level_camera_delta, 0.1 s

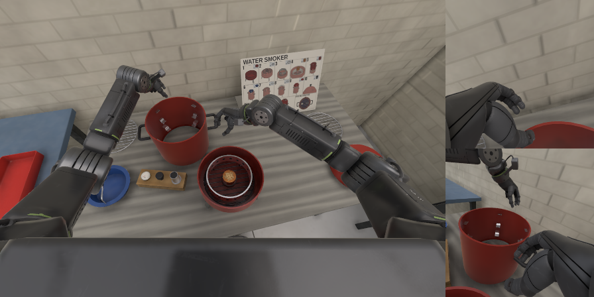R -6 518 394, -41 89 -17, -49 -6 87, 35, tips 13 15 105, 20 63 105, 5 63 105, -8 34 56, -18 33 50. L -243 512 578, 35 92 18, 45 1 -89, 35, tips 13 -15 104, 20 -63 105, 5 -63 105, -8 -34 56, -18 -33 49. Base. Head 0 59. Camera 755, 0 86 51, 100 0 0

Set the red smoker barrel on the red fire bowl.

R430496488499504495500t500500500i500500500m500500500r500500499l500500500 L500500500500500500501t500500500i500500500m500500500r500500500l500500500 B500500500 E499500
